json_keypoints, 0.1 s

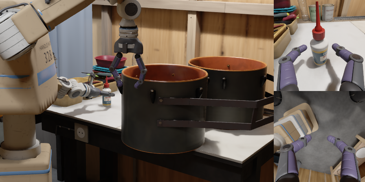R 345 13 293, 0 0 -100, 91 -42 0, 39, tips 0 -28 146, 0 28 147. L 329 764 65, 68 68 -28, 71 -71 0, 63, tips 0 40 146, 0 -40 146. Camera 170 -1391 628, 14 96 -25, 99 -14 1
{"right": {"points": [344.8, 12.9, 413.2, 318.2, 25.1, 293.1, 372.1, 0.0, 293.3], "thumb": [0.0, -28.2, 145.8], "index": [0.0, 27.8, 146.7]}, "left": {"points": [247.6, 682.7, 99.3, 358.5, 734.4, 65.3, 299.8, 793.4, 65.3], "thumb": [0.0, 40.3, 145.9], "index": [0.0, -39.5, 146.3]}}

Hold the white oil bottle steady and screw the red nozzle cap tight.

{"right": {"points": [344.7, 13.2, 413.1, 317.7, 25.4, 293.0, 372.3, 0.1, 293.3], "thumb": [0.0, -29.0, 146.0], "index": [0.0, 28.3, 147.0]}, "left": {"points": [246.4, 681.5, 93.0, 358.0, 733.9, 62.5, 299.3, 792.9, 62.3], "thumb": [0.0, 40.5, 145.9]}}
